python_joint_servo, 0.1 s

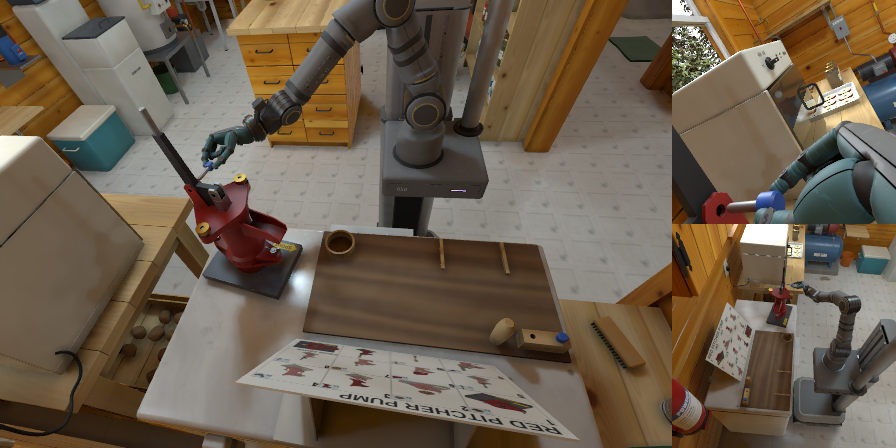R joints 90 16 23 116 145 31 -78, 345 -474 283, 95 -19 -26, -20 -98 0, 5, tips 13 27 104, 13 51 105, 5 38 52. Torso joints 580. Base. Camera 846 -90 722, -61 -15 -78, -13 99 -9
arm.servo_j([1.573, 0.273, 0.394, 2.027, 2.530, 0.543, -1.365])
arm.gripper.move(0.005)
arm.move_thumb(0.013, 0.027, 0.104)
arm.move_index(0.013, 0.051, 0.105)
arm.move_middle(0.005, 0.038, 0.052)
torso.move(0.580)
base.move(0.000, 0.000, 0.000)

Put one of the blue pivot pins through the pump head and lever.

arm.servo_j([1.566, 0.273, 0.393, 2.028, 2.548, 0.540, -1.377])
arm.gripper.move(0.000)
arm.move_thumb(0.014, 0.038, 0.100)
arm.move_index(0.015, 0.040, 0.101)
arm.move_middle(0.005, 0.038, 0.053)
